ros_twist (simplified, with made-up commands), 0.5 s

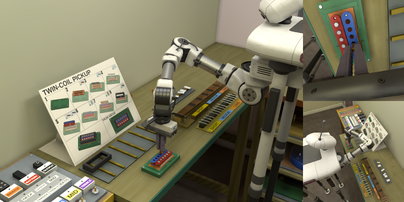R 459 373 76, 0 0 -100, 100 0 0, 6. Base. Camera -175 1440 910, 48 -75 -45, -83 -55 3

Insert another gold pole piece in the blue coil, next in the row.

twist: {linear: {x: -0.001, y: 0.003, z: -0.010}, angular: {x: -0.01, y: 0.02, z: 0.02}}
gripper: {position: 0.000}
cmd_vel: {linear: {x: 0.000, y: 0.000}, angular: {z: 0.000}}
